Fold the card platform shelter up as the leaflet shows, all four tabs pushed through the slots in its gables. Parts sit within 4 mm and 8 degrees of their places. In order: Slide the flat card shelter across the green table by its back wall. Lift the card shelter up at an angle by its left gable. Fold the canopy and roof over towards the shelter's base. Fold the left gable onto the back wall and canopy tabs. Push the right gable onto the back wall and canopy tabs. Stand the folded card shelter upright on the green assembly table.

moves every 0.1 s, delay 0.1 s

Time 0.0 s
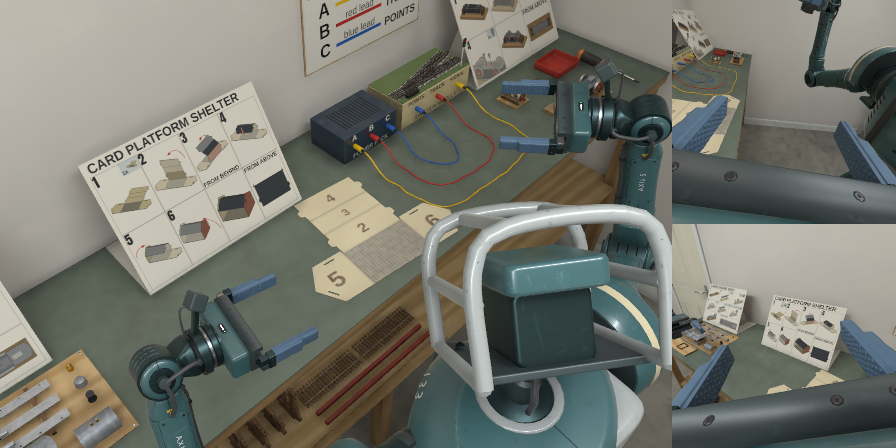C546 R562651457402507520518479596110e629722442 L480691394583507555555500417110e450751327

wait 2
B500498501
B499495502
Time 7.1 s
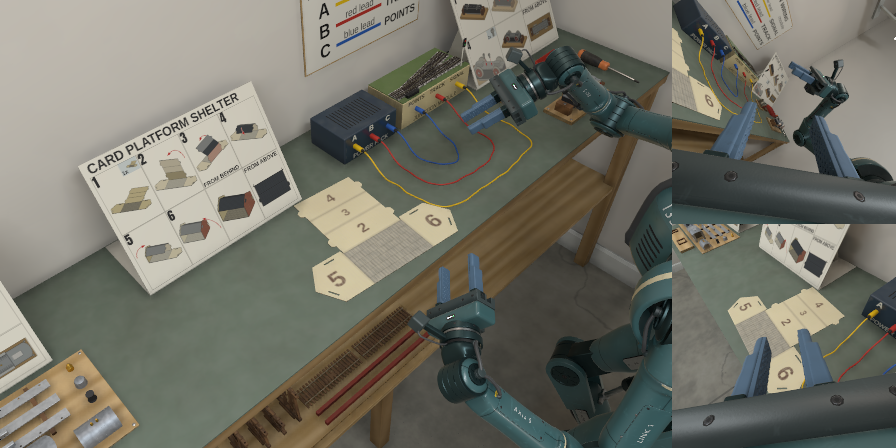C546 R558702511417553483476493597022e650723547 L547717432505485599560421485053e606764357

R450540479500502488500 L478523488497490478500e514500491
R450540478500502488487 L478523488498490478494
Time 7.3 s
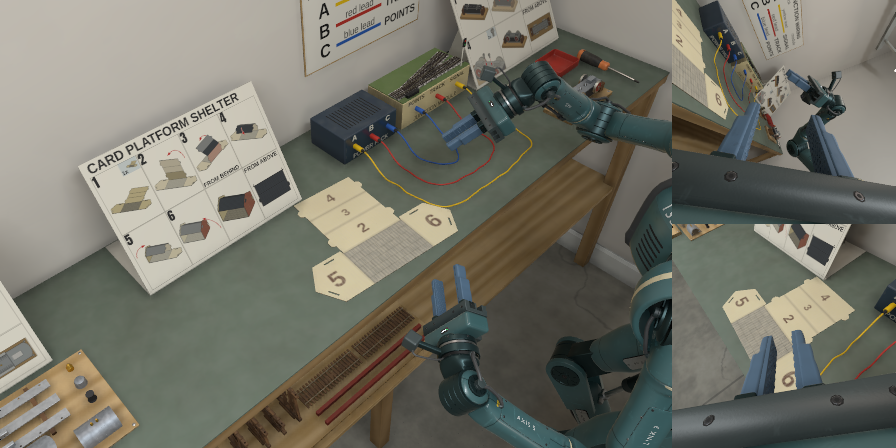C546 R548710506422560484477495597011e641723542 L542722430495487599547412491046e609764356

R451539478500503489500 L478524488498490478500
R452540480500503489500 L479524489498490478500
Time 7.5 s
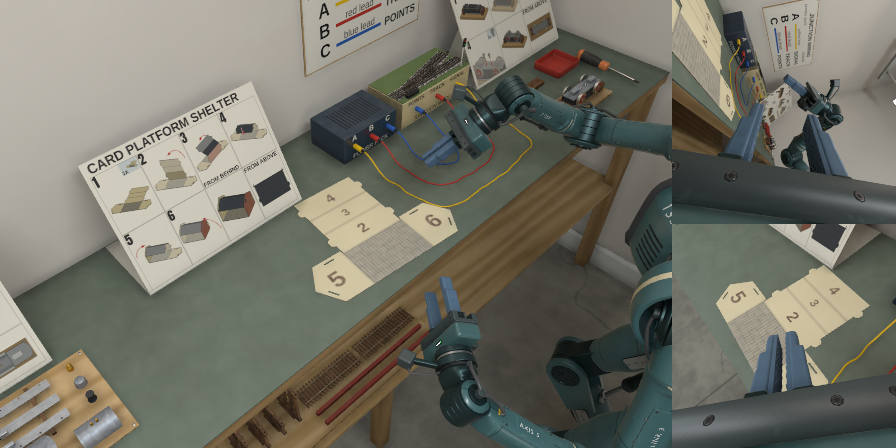C546 R538718502427567485478497597000e633723536 L538727427487490599533406495040e611763354

R454542484500502490500 L480526490498491480500
R459543490500501491500 L482527493498493483500
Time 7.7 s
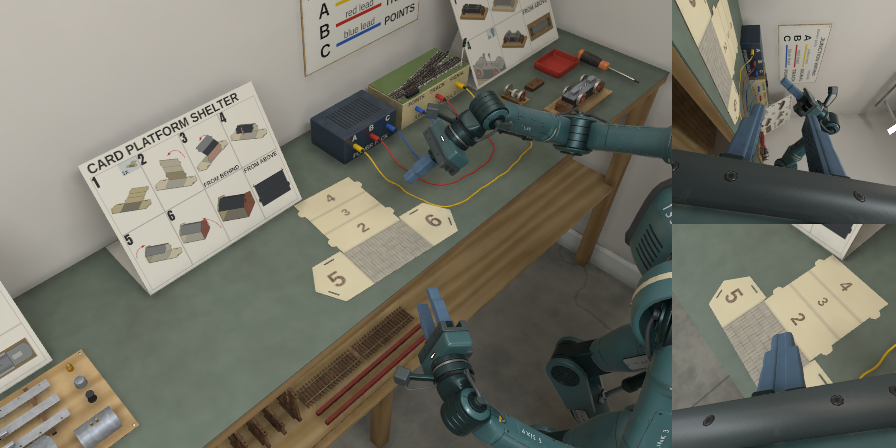C546 R528727497432572487480499598000e625721529 L534732425478494597518402498040e613763352

R467541496500501494500 L485526496499494487500
R475536501500501496500 L488522498499496491500
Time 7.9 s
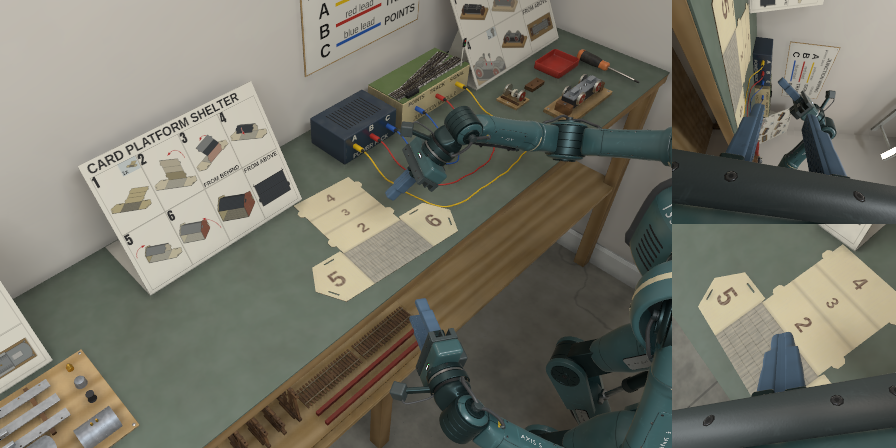C546 R520736496437576487480500598000e620721523 L530738423473498596507400499040e613763352

R484529504 L493518500499498495500
R491520506 L495513501499499498500
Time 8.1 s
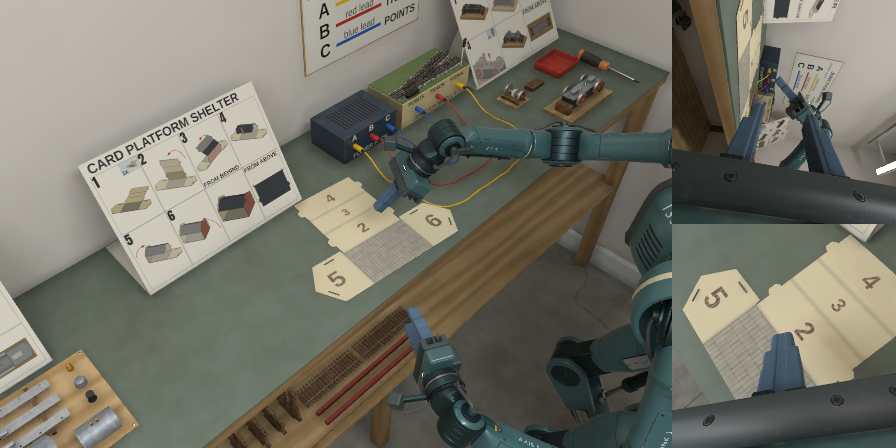C546 R515743496438578488481500598000e619721520 L528742423471500596501400500040e614763352

R496511504 L498507501
hold
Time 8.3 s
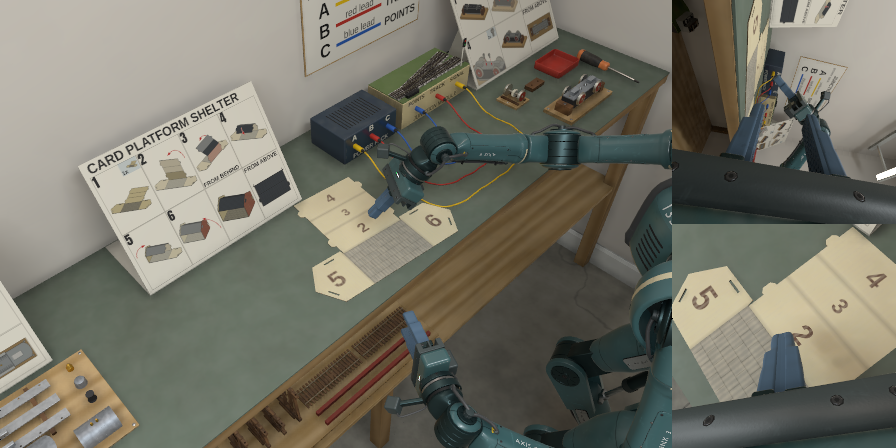C546 R513746497438578488481500598000e619722520 L527745423470500595500400500040e614763352

R500500500 L500500500
hold
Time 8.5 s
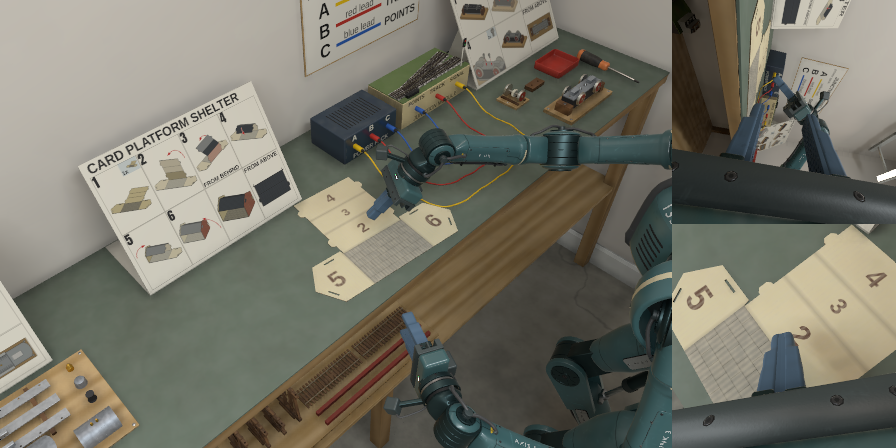C546 R513747497438578488481500598000e619722520 L527745423470500595500400500040e614763352

R500501500
R499506499
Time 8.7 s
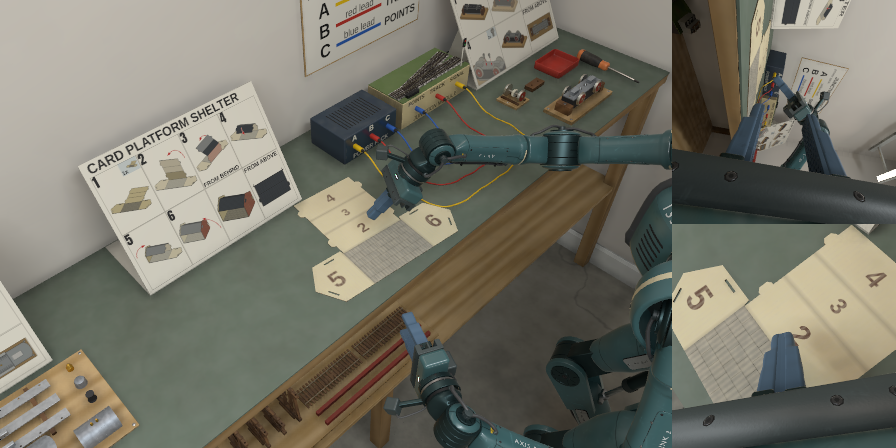C546 R513747497438578488481500598000e619722520 L527745423470500595500400500040e614763352

R498513498
R498520498
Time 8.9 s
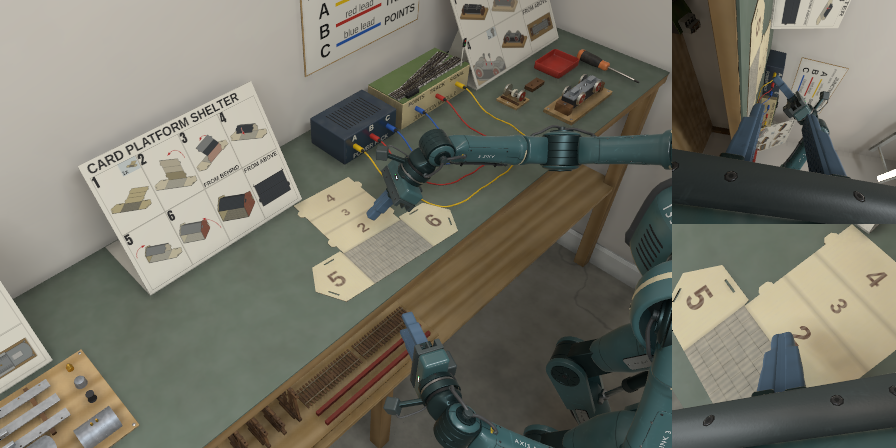C546 R513748497438578488481500598000e619723519 L527745423470500595500400500040e614763352

R498522497
R499519498
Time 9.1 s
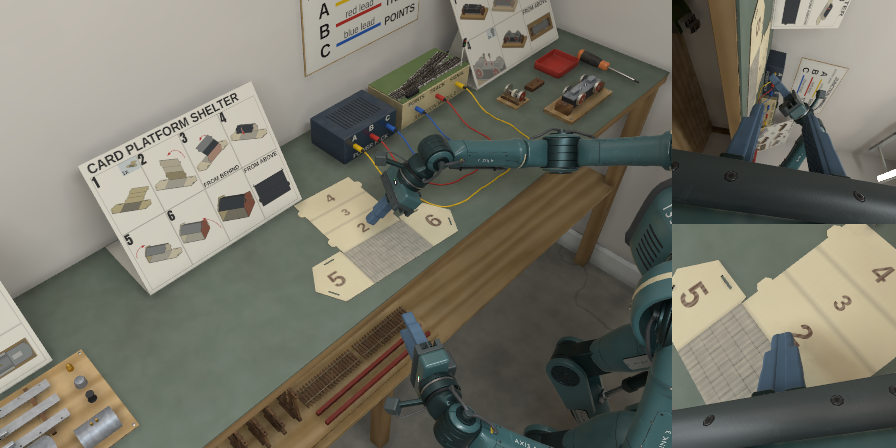C546 R513753497438578488481500598000e619724518 L527745423470500595500400500040e614763352

R499514499
R500509500
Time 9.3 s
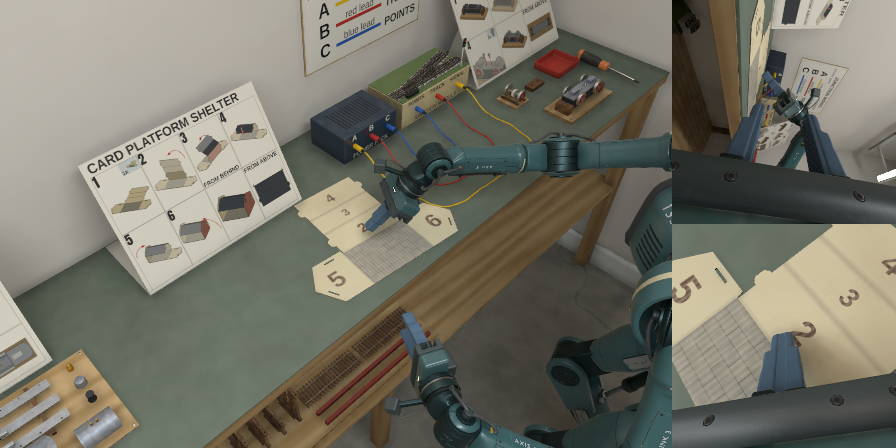C546 R512756496438578488481500598000e619726518 L527745423470500595500400500040e614763352

R501505498
R505504495
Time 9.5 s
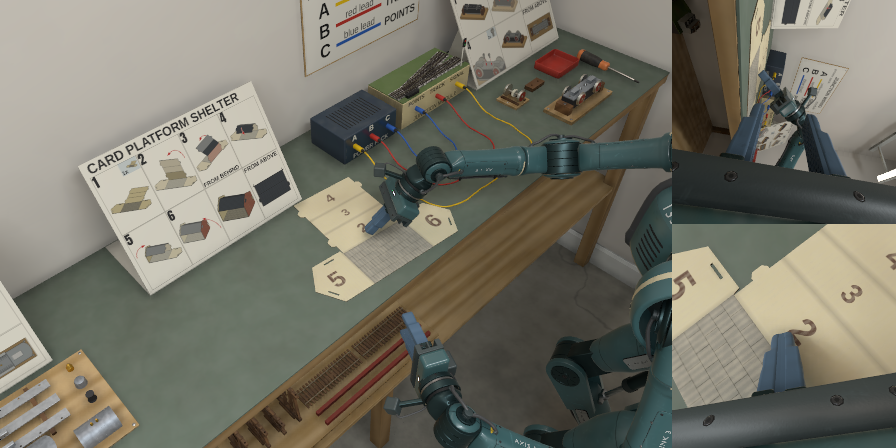C546 R512757496438577488481500598000e619726518 L527745423470500595500400500040e614763352

R510504489
R516504482e509514501
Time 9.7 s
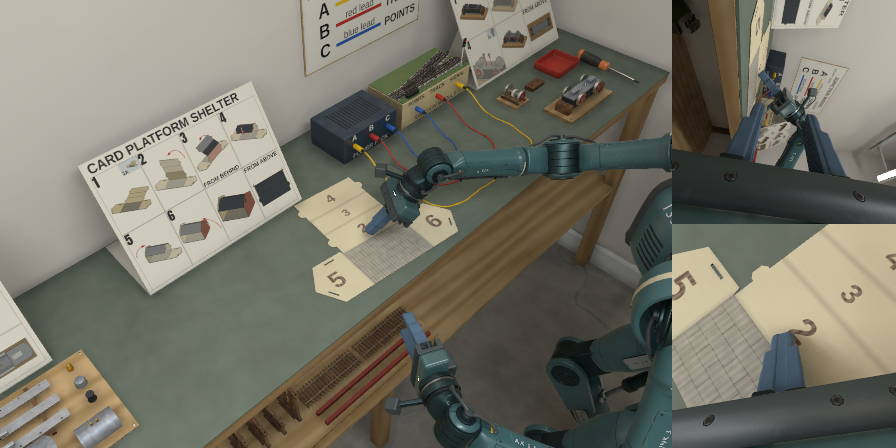C546 R513757495438577488481500598000e620727518 L527745423470500595500400500040e614763352

R521504477
R523504475
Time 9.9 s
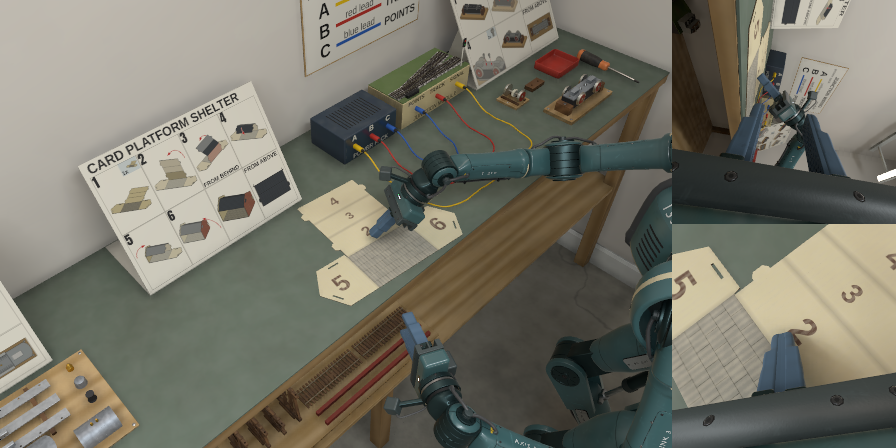C546 R517757491437577488481500598000e623731518 L527745423470500595500400500040e614763352

R524504475
R524504474
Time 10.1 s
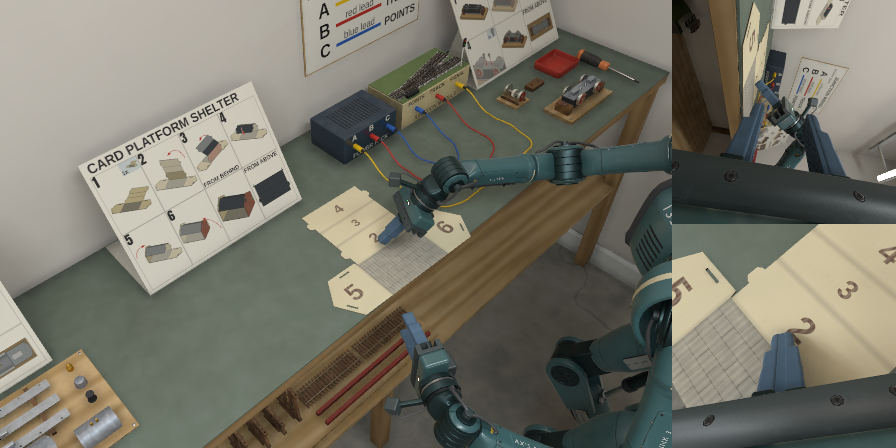C546 R521757486437577488481500598000e625733519 L527745423470500595500400500040e614763352

R523504475
R519504480
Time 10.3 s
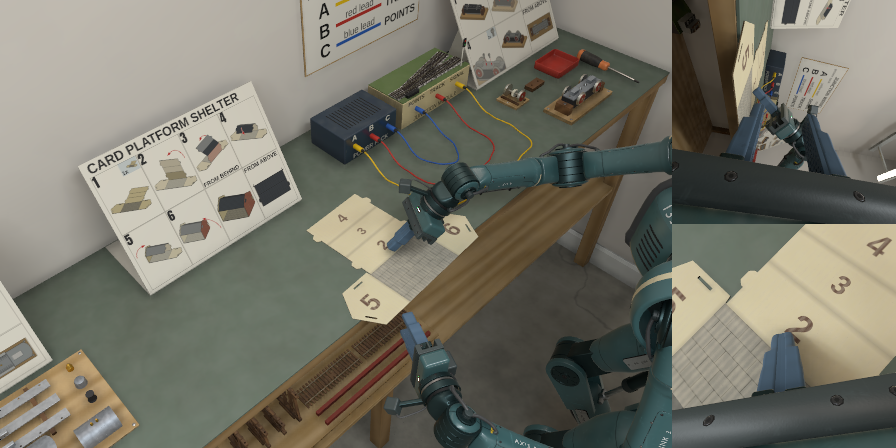C546 R526757481437577488481500598000e626735519 L527745423470500595500400500040e614763352

R514504486
R508504492
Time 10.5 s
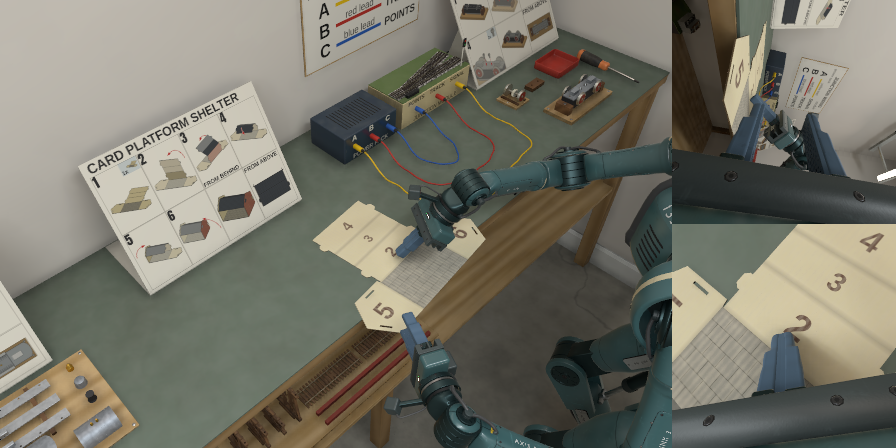C546 R530758477437577488481500598000e627736519 L527745423470500595500400500040e614763352

hold
hold
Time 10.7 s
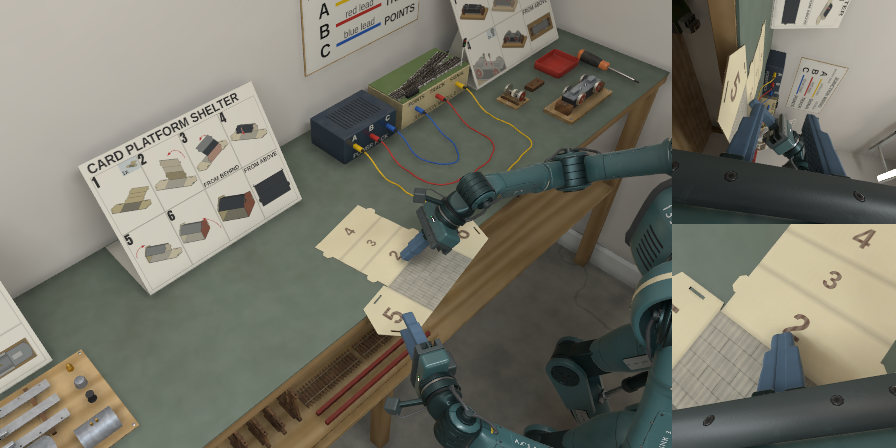C546 R531758476437577488481500598000e628737519 L527745423470500595500400500040e614763352

R501502499 L504504501500497500500
R502498500500500499510 L509510503500495500500
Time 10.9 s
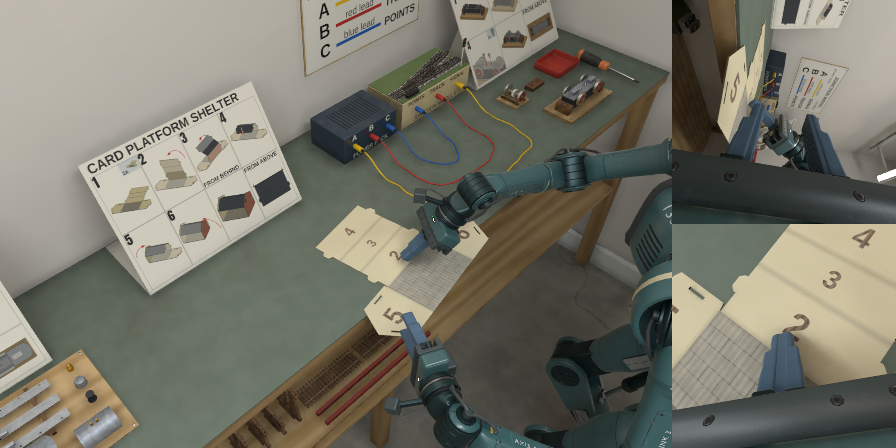C546 R531758476437577488481500598000e628736519 L527745423470500595500400500040e615763352

R505491503498501501509 L516517506501491500500e534508512
R508481508495501503512 L520522508501488500497e545508517
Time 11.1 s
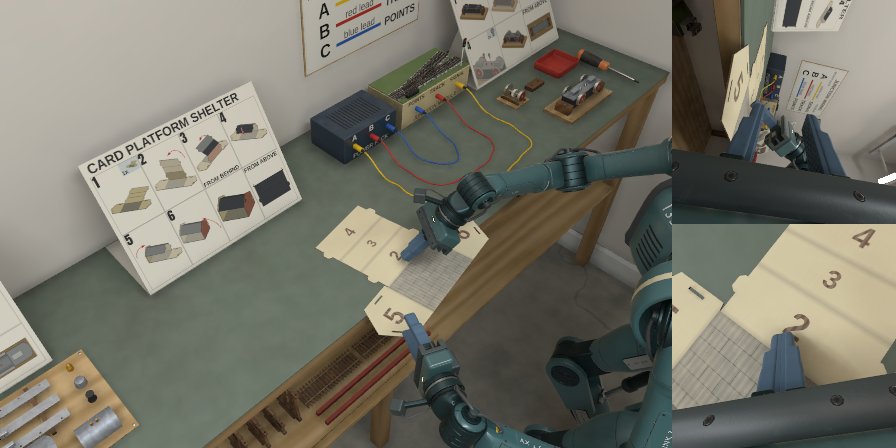C546 R532757476438577488481500598008e628737520 L529747424465500594500400500040e621765354

R515471514490501506500 L523525509500486500500e551505519
R521464520486502509513 L522525509499487500494e548501520
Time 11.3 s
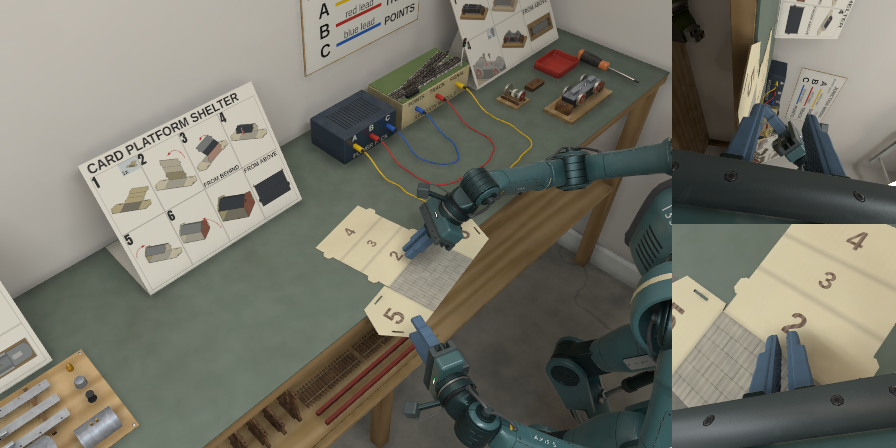C546 R534752478436575485482504598014e631737524 L534752426456500590500400500037e632766358

R525460525484503512500 L514520512500490500494
R526457527483503513505 L504514517500493500494
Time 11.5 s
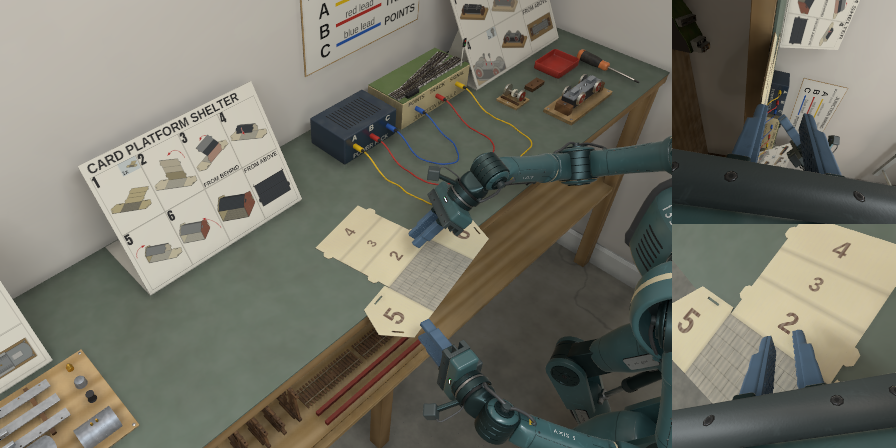C546 R539744483430568478483514598023e639739529 L538757428448500586500400500031e640766363

R526454527481503513500 L494510520500496500494
R525451526480503514505 L489505520500499500494
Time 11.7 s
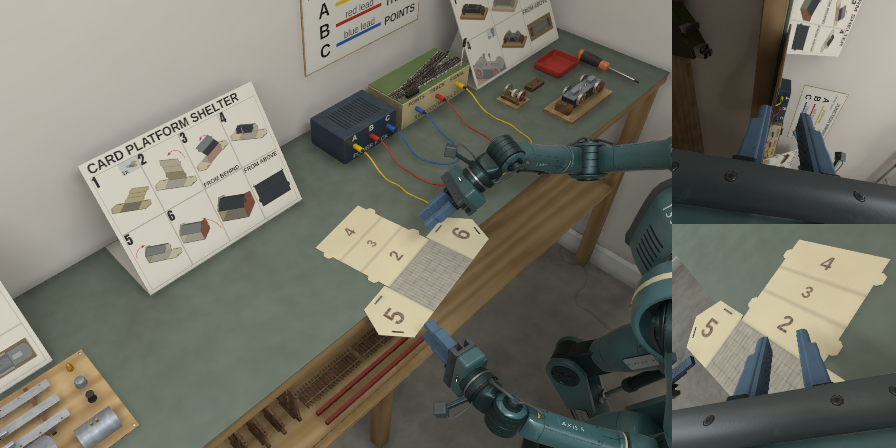C546 R544735488423558472483524596028e647740534 L538760432445500583500400500025e640767367

R524450525479503515500 L488502518500500500494
R523449524478503515505 L490501515500500500494
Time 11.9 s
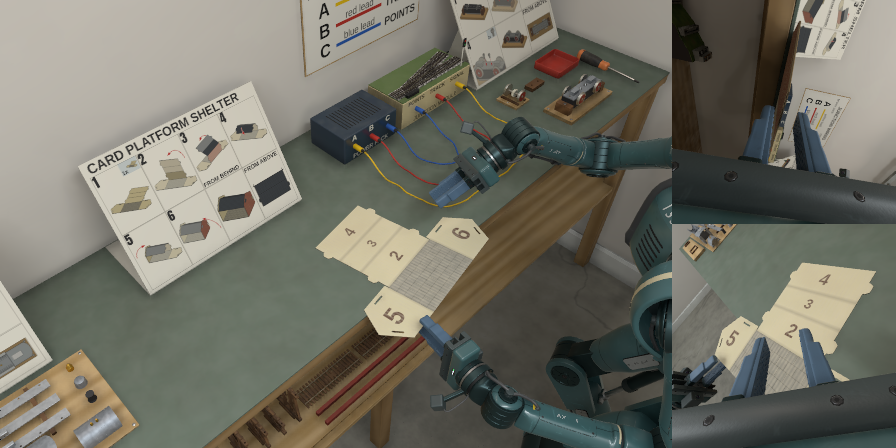C546 R549725494417545466482536591033e655741538 L536761436444500583500400500019e637768369

R523448524478503516500e529509503 L493501511500500499494
R523447524478504516500 L495500506500500499494
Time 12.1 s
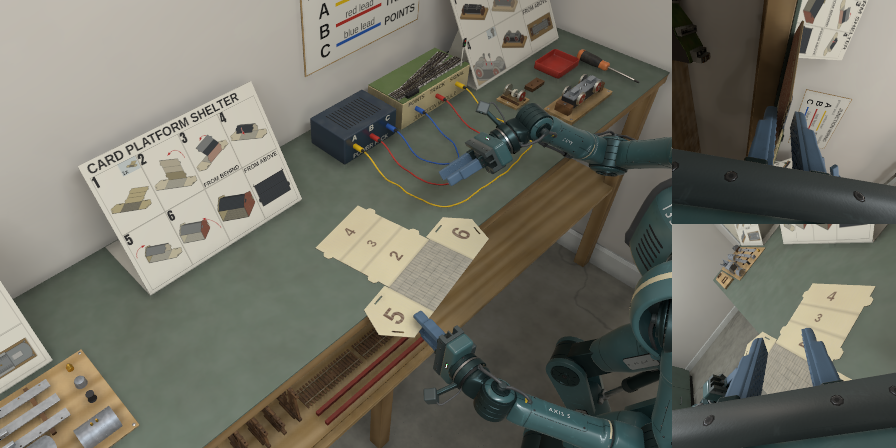C546 R554714499413530462480549585038e662743539 L534761439444500583500400500013e635769370

R522450524479504515500 L498500503
R520454522481503514500 L500500501500500500497
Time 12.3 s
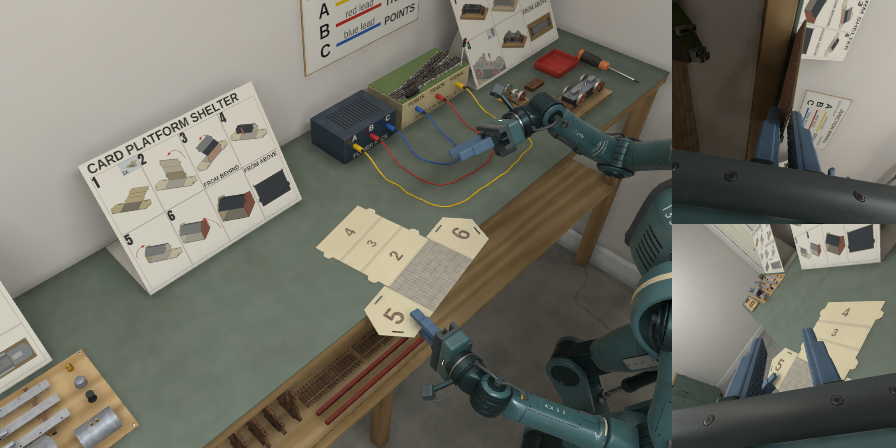C546 R559703504409514461476559577038e666745539 L533761440444500583500400500009e634769371

R515465517486502511500 L500500500
R510476511490502507503 L500500499500500500497
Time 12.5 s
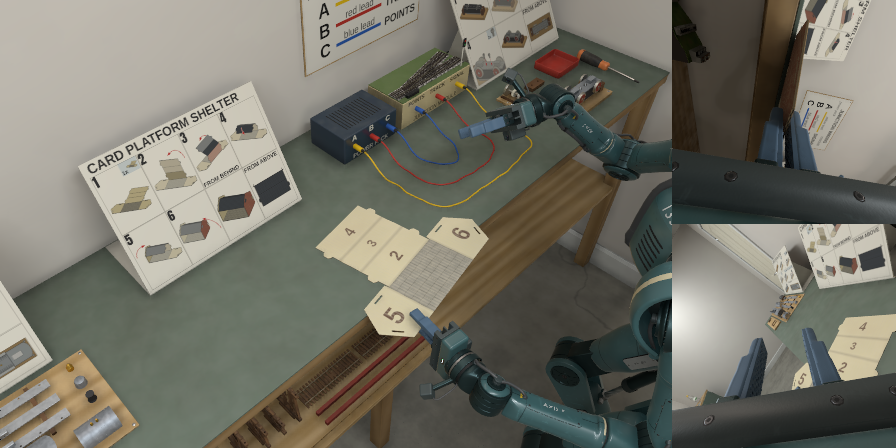C546 R564694509408500462471566569038e669746538 L533761440444500583500400500002e634769371

R505489506495501504500
R502497502
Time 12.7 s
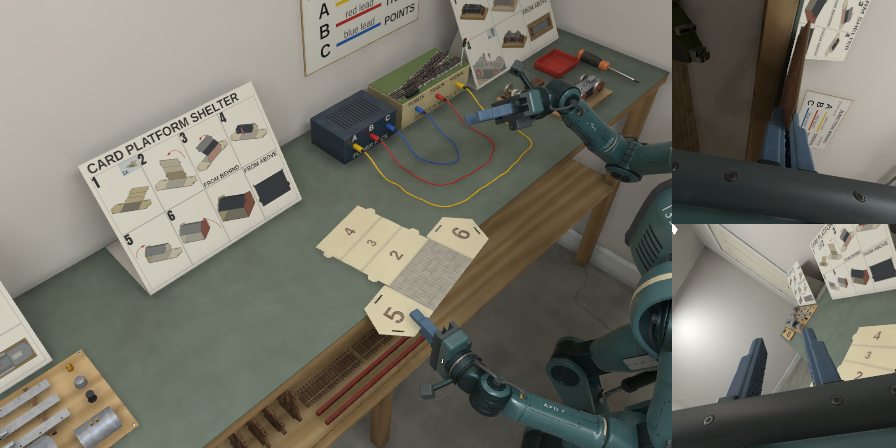C546 R565689511407494463469569565041e669746537 L533761440444500583500400500001e634769370

L500500500500500500504
hold
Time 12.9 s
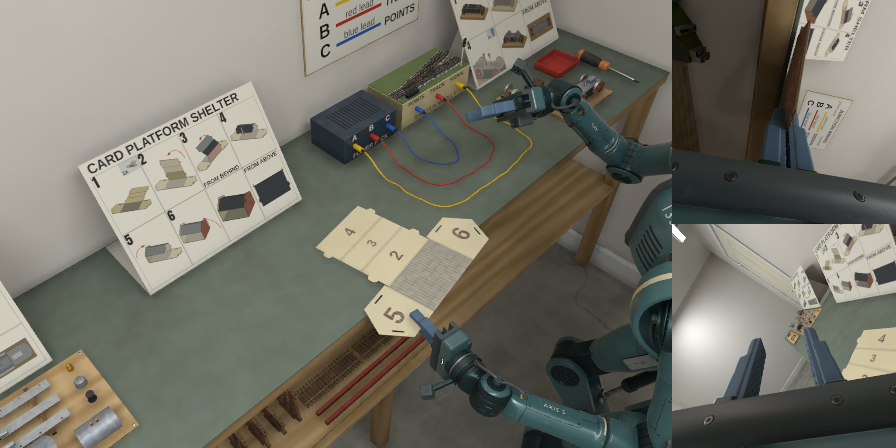C546 R566689511407493463469569565041e670746537 L533761440444500583500400500001e634769370

hold
hold
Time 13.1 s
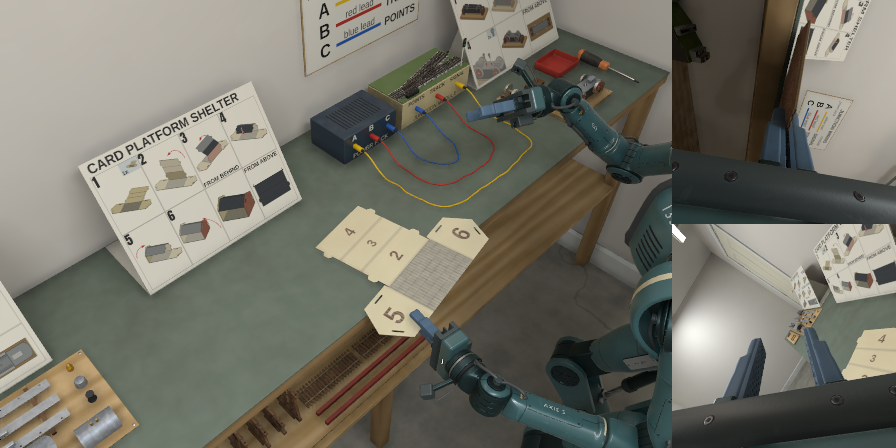C546 R566689511407493463469569565041e670746537 L533761440444500583500400500001e634769370

hold
R498500499 L501497500502501502500
R496500498 L502492499505503504500
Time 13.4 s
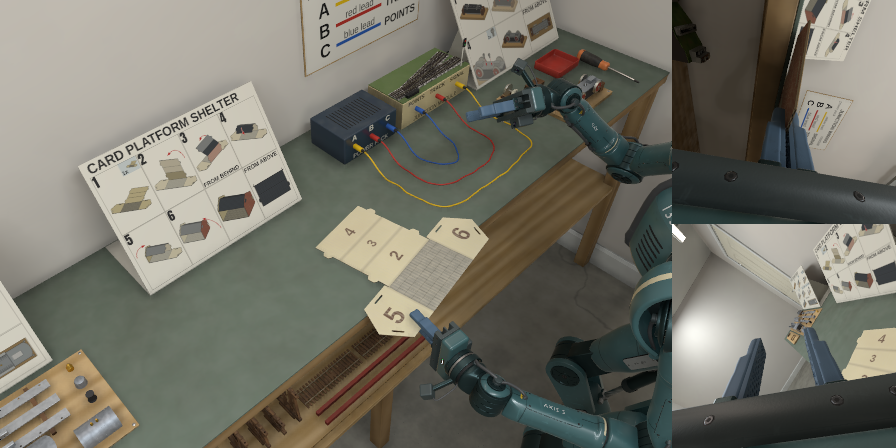C546 R565689511407493463469569565041e669746537 L533760440445499583501400499001e634769371

R495500498 L502486499510506506500
R494500498 L502482499514508508500
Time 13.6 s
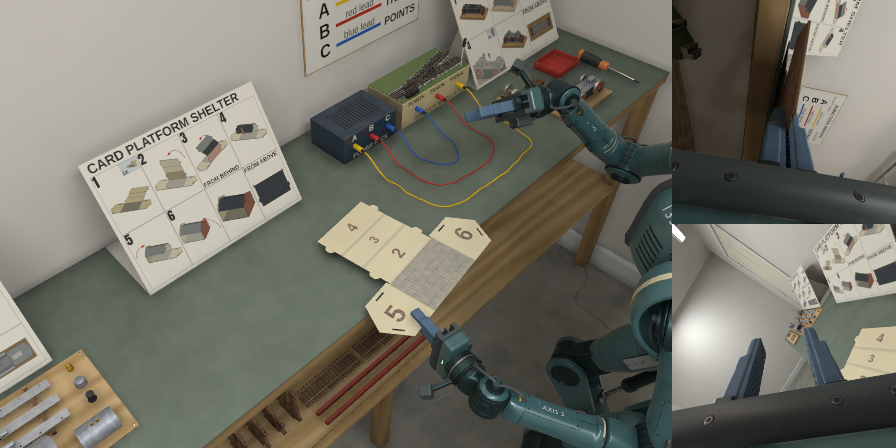C546 R564689510407493463469569565041e668746537 L534758440448492585504400493001e634769371

R491499497 L498479501517509510500
R489499495 L495479504518510511500
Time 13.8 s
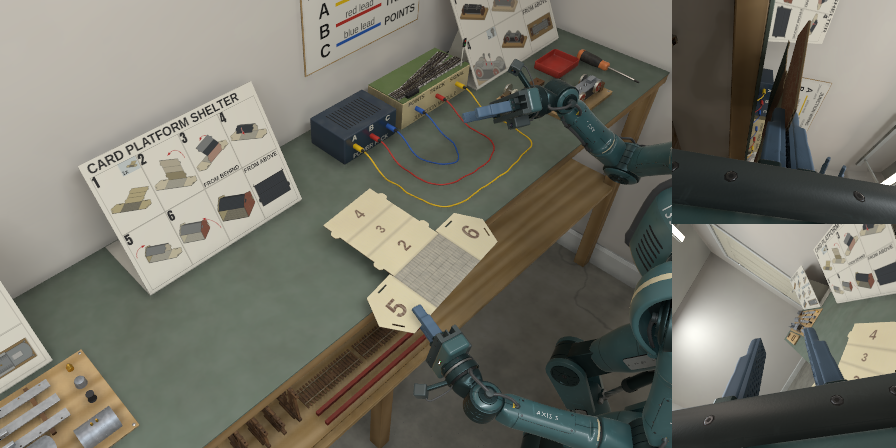C546 R563689510407493463469569565041e666746537 L534754440455478587510402481001e631770374

R488499495 L491479506518510511500
R488500495 L490479506518510511500
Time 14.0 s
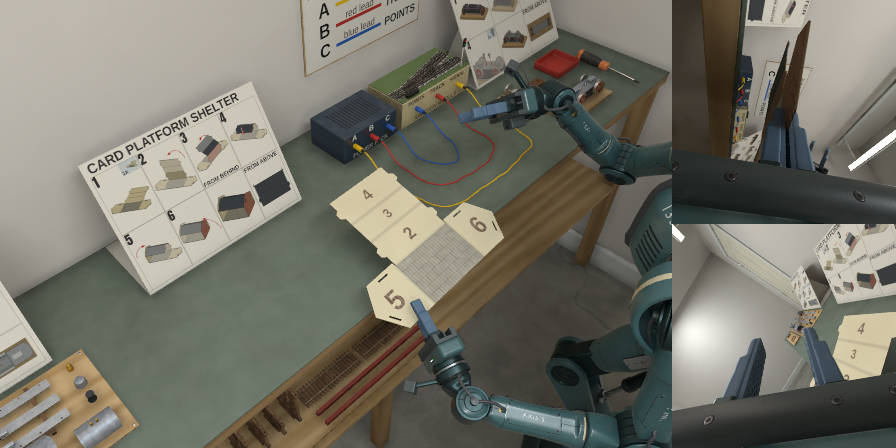C546 R560689509407493463469569565041e664746536 L532749441464463586516407467001e625770379

R489499496 L489479506518510511500
R489499496 L490480506518510510500
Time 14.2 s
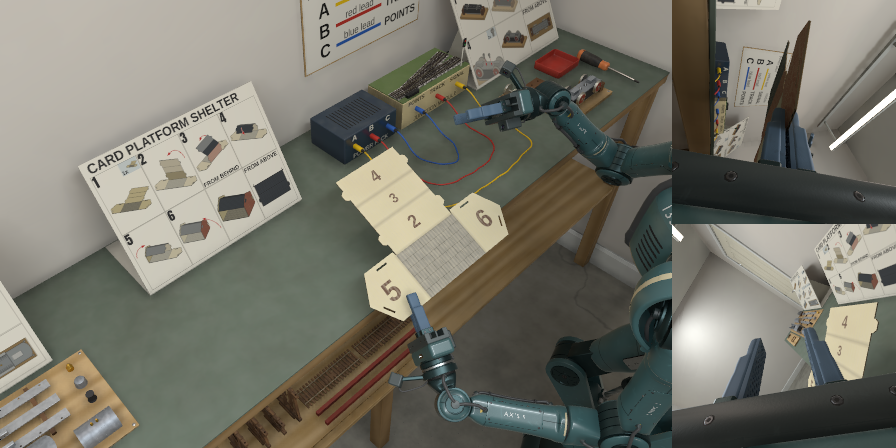C546 R558689508407493463469569565041e661746535 L530745442474450582521414454001e618770384

R490499496 L490482505517509510500
R492500497 L491484504515509509500
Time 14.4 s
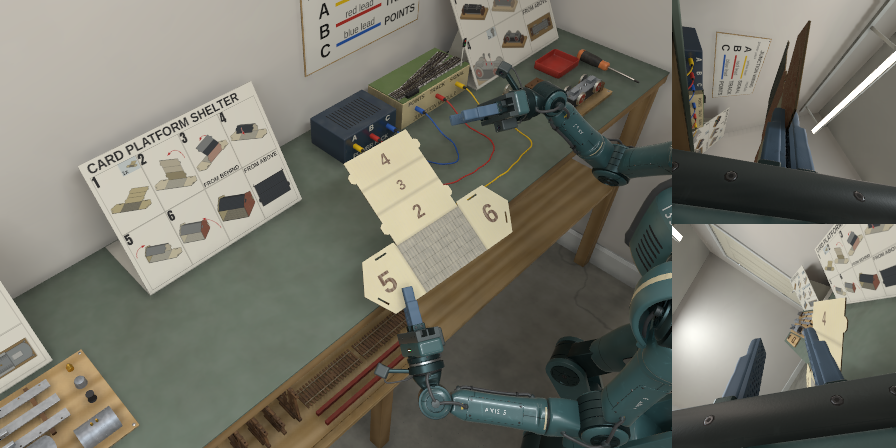C546 R556689507407493463469569565041e659746535 L528741443483438577523422442001e610768388

R495500498 L493488503511507507500
R497500499 L495492503508504504500
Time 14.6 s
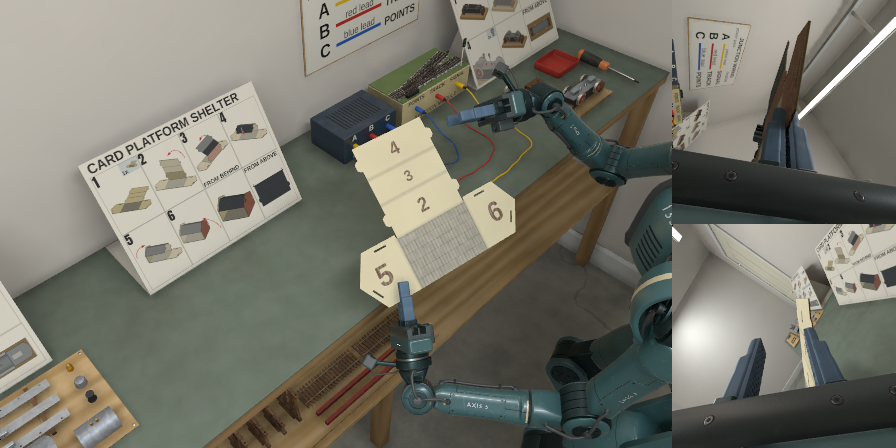C546 R554689506407493463469569565041e658746534 L526738444491431572524429434001e604767391

R498500499 L498496501504502502500
hold
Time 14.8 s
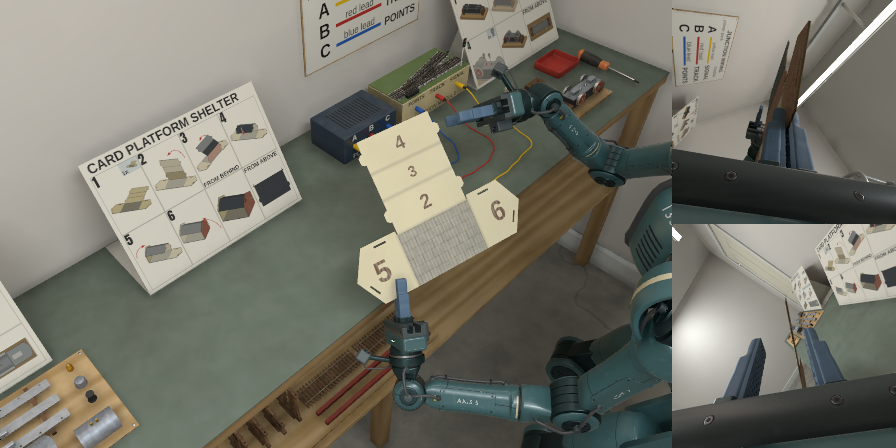C546 R554689506407493463469569565041e657746534 L525737444494428569524432431001e602766392

L500499500
hold
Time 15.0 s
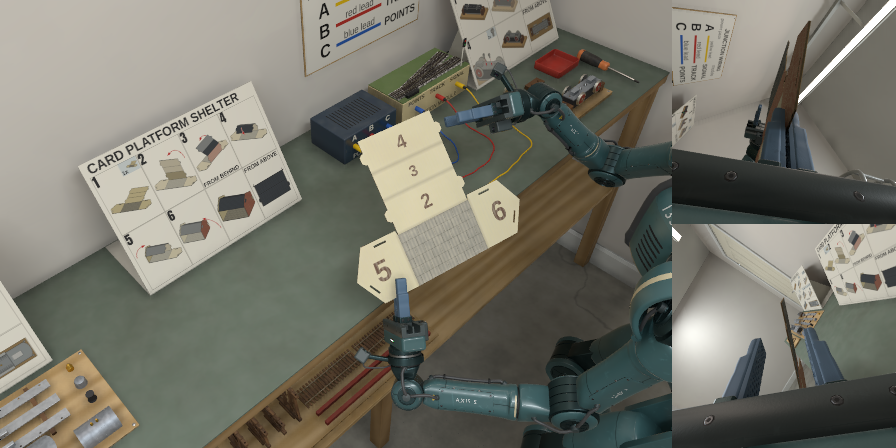C546 R554689506407493463469569565041e657746534 L525737444494428569524432431001e602766392

hold
hold
R496500498500500500494
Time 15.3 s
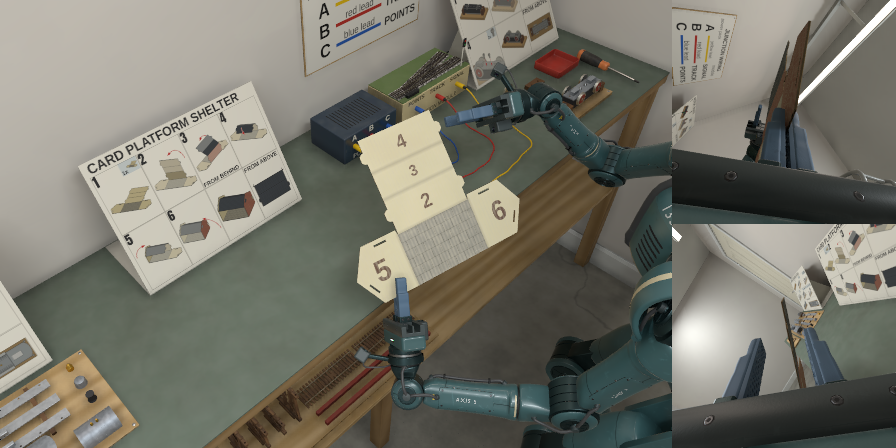C546 R554689506407493463469569565041e657746534 L525737444494428569524431431001e602766392

R490501497499499500500
R483501494499499501494
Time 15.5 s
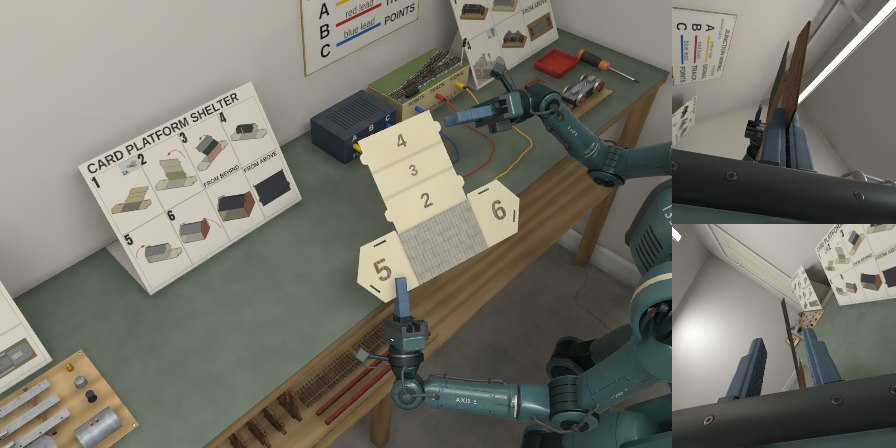C546 R552689505408493462468569565035e656746534 L525737444494428569524431431001e602766392

R479501492499499501494
R479500491499499501494
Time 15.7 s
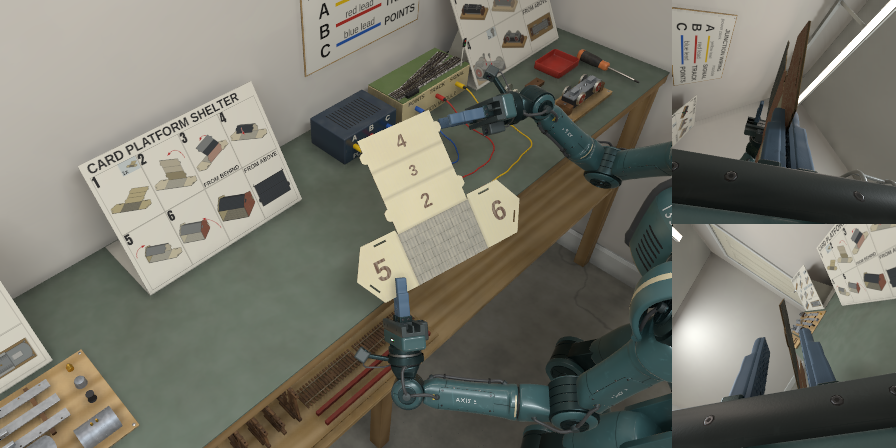C546 R548689504408492462467570564029e652746532 L525737445494428569524431431001e602766392

R480500493500500500494
R482499493500500500494
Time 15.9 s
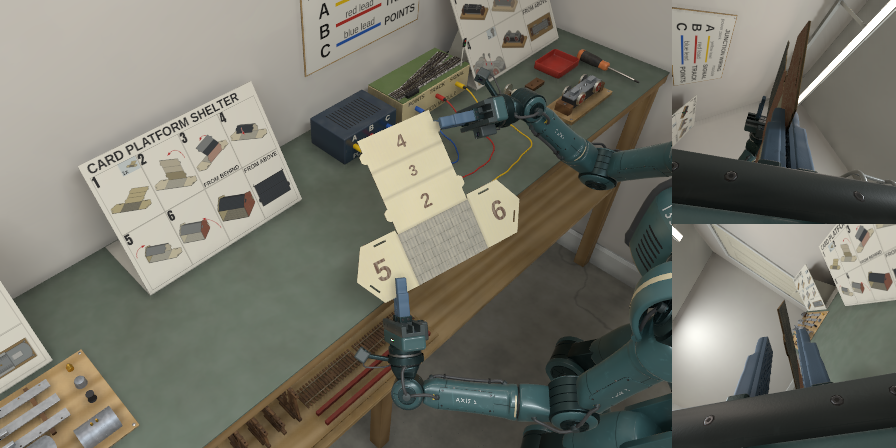C546 R543689502408491461467570564023e649745530 L525737444494428569524431431001e602766392

R484499493500500500494
R487499495500500500494
